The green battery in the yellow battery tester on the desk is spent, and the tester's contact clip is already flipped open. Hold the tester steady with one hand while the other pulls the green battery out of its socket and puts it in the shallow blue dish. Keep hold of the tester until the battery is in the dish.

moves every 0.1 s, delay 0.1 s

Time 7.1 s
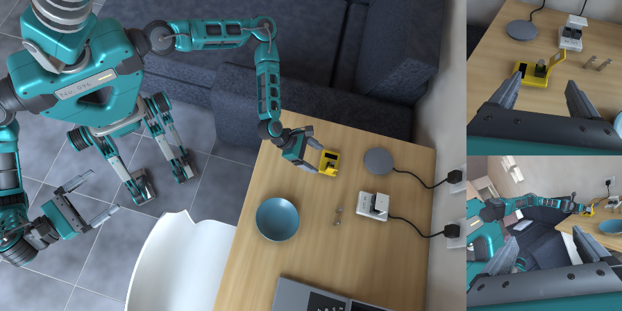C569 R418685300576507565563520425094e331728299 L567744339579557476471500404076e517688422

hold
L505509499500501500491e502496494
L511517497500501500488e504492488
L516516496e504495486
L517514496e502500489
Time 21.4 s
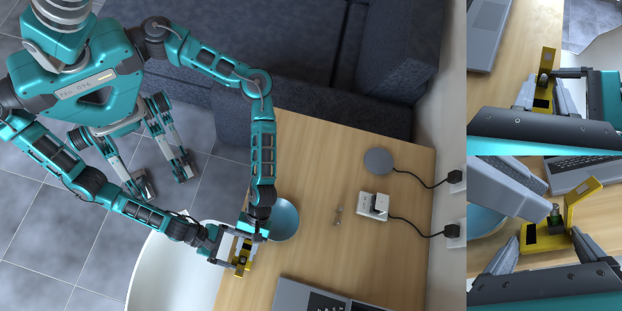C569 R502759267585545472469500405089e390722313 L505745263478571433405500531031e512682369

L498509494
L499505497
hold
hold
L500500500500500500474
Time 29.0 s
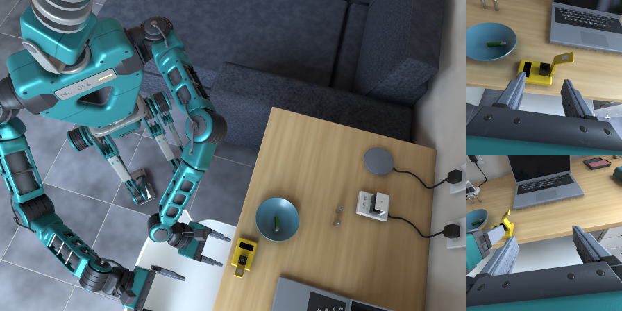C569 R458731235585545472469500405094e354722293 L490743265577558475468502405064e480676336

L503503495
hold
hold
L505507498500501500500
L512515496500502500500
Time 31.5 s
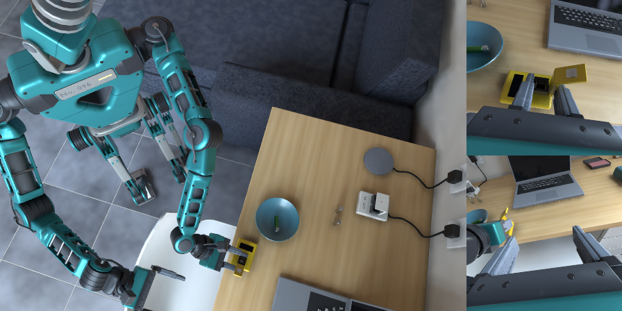C569 R458731235585545472469500405094e354722293 L504751258578557473468500405035e477686336

L509465509500501500500
L520476521500503500500
Re501500500 L531489533500504500500e541476528
L537497539501504500500e541479535
L537499540501504500500e538484538
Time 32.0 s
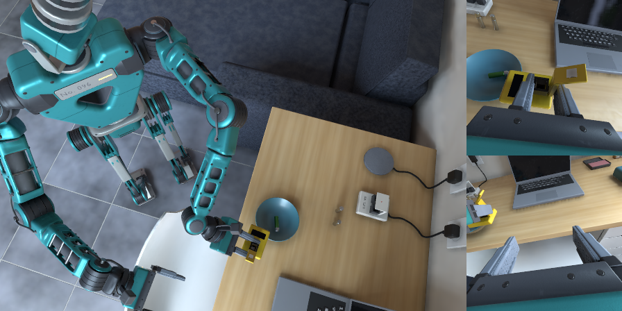C569 R458731235585545472469500405094e354722293 L517739272576557469462500407035e497670349

L537500540500505500500e535487541
L537500540500505500500e532493543
L536500540500504500500e531500550
L536500540500504500500e527503552
L537500540500505500500e523509555
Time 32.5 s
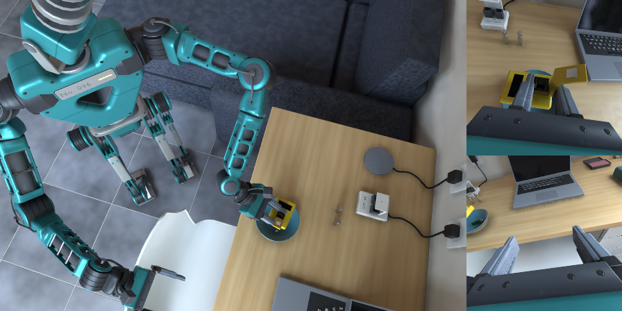C569 R458731235585545472469500405094e354722293 L537739294572558462454499411035e515667375

L537499540500505500500e518508557
L537500540500505500500e513510558
Re502501501 L536500539500505500500e507512557
L536500540500504499500e503510554
L536500540500505499500
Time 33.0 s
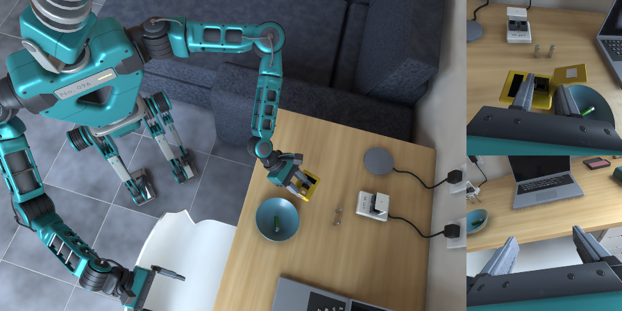C569 R458731235585545472469500405094e354723293 L557739317569557455446499416035e521673406

L536499540500505500500
L537500540500504500500
L535501538500504500500
L532504536500504500500
L523514526500503500500
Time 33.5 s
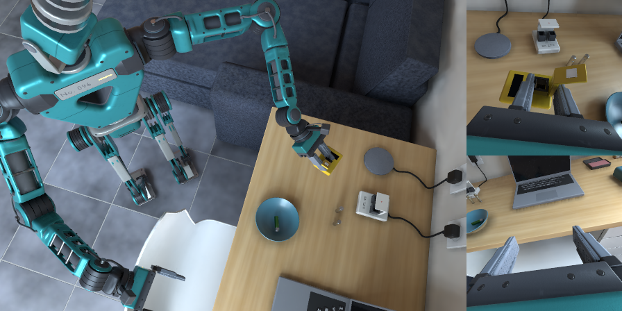C569 R458731235585545472469499405094e354723293 L575739336565557450439499421035e518675424

L513523514
Re501500500 L504521504e501509496
L500514501e499512498
L500510501e498512500
L500509498500501500500e498512501
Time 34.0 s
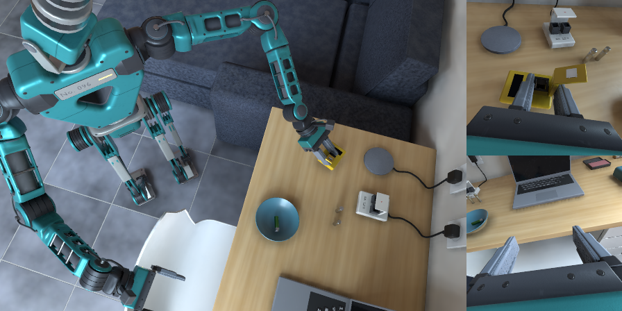C569 R458731235585545472469499405094e355723294 L580749342564557448437499422035e517680427

L500510500e498514501
L500509500e497515503
L500509501e497515502
L500506501e497510503
hold
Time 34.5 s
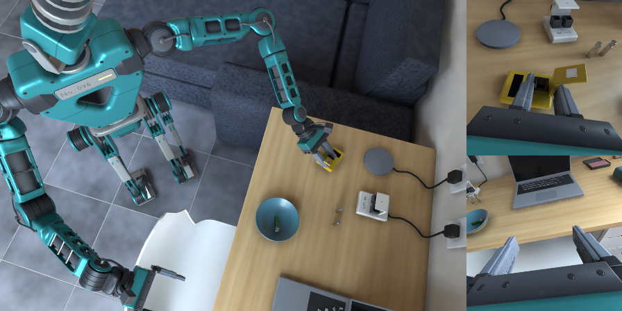C569 R458731235585545472469499405094e355723293 L580753342563557448436500423035e516686427

L500503501500499501500
hold
L500500500500500500500
hold
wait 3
L500500500500500500521
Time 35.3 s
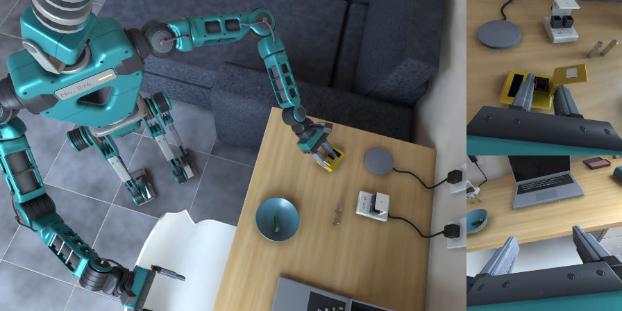C569 R458731235585545472469499405094e355723293 L580754342564557448437501423035e516687428

hold
hold
hold
hold
hold
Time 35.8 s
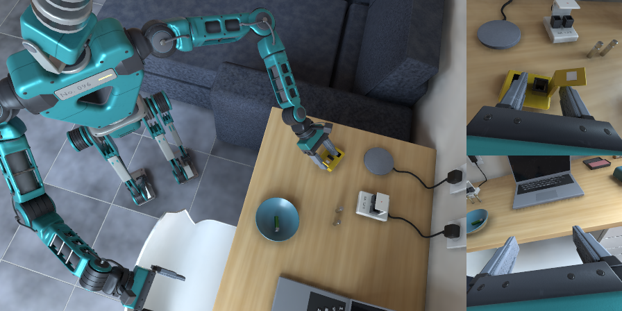C569 R458731235585545472469499405094e355723293 L580754342564557448437501423056e516687428

L498500502
L493498505500500501500e497498509
L490497508e495500513
L489496509e494500515
L489494508e494500514
L489493508e494499514
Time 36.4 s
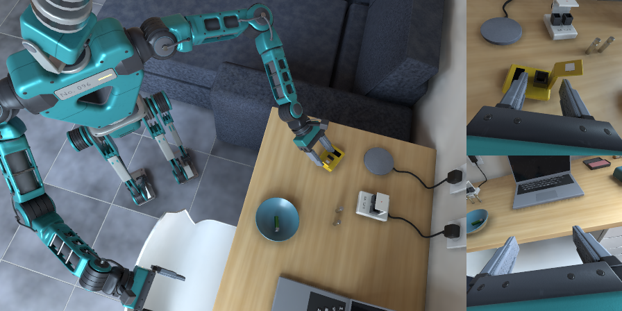C569 R458731235585545472469499405094e355723293 L577752345563558448437500423056e514687433

L490493509e494497514
L490493508e494498513
L489491508499500500511e494498512
L487489508e492500514
L487487508e489507516
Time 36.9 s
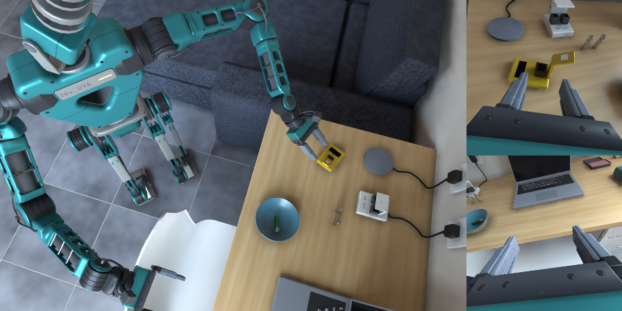C569 R458731235585545472469500405094e355723293 L570748349563557448437500423056e511685440

L488486507e487513516
L489486507500499500510e486514516
L484482510e480520519
L478476513500500500504e473528521
L479477512e475523518
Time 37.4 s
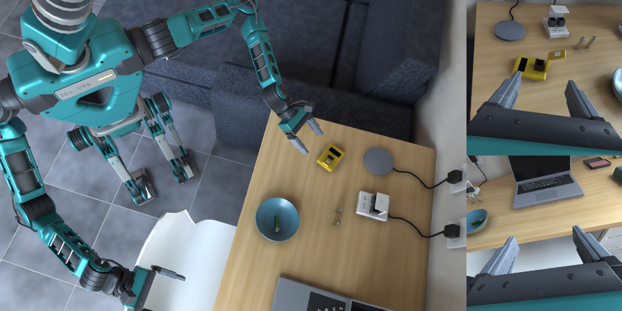C569 R458731235585545472469500405094e355723293 L562740354564557448437499422076e502692450

L485484508e483515510
L492492504e491509504
L497497501e497504501
Le500501500
hold
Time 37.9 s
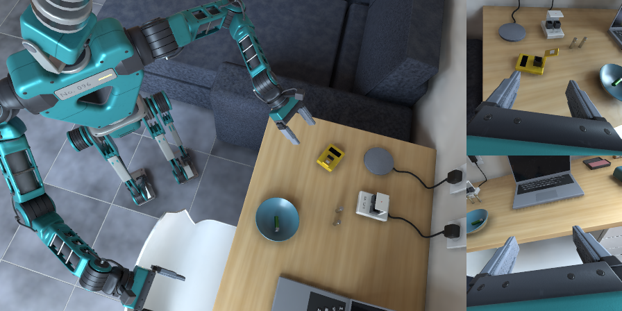C569 R458731235585545472469500405094e355723294 L555732358563557448437499422080e494700455

hold
hold
L500500500
hold
hold
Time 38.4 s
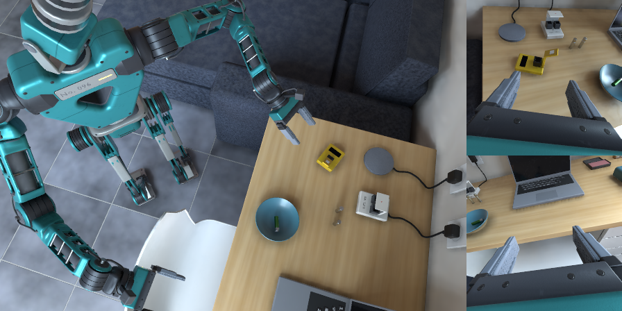C569 R458731235585545472469499405094e355723293 L555732358563557448437499422080e494700455

hold
hold
hold
hold
hold
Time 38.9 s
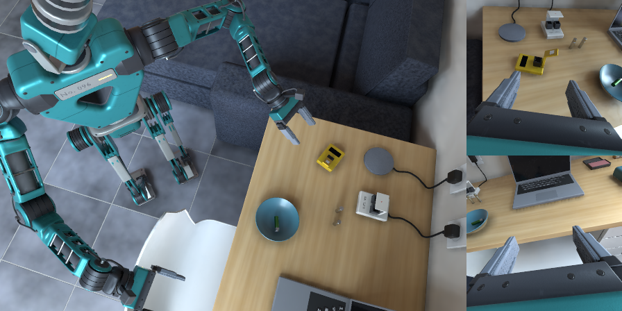C569 R458731235585545472469499405094e355723293 L555732358563557448437499422080e494700455

done
